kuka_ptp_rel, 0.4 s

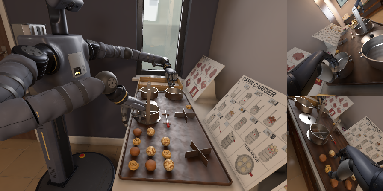R joints 60 66 -63 129 69 -59 21, 447 -177 104, 0 4 -100, 75 66 3, 30, tips 15 16 125, 15 77 125, 6 43 74, -10 40 66, -21 39 59. L joints 70 64 -79 57 147 -67 -89, 591 413 80, 17 -34 -93, -43 82 -38, 20, tips 15 -29 125, 24 -64 125, 6 -65 125, -10 -40 66, -21 -39 60. Torso joints 629. Base. Camera 574 -708 454, -15 91 -39, 98 18 3

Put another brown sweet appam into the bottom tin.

R: PTP_REL {A1 -5.74, A2 6.42, A3 -1.00, A4 -5.97, A5 0.85, A6 9.49, A7 -8.29}
L: PTP_REL {A1 -0.03, A2 -0.10, A3 0.01, A4 -0.24, A5 0.05, A6 -0.12, A7 -0.10}
L: GRIP(20.1)
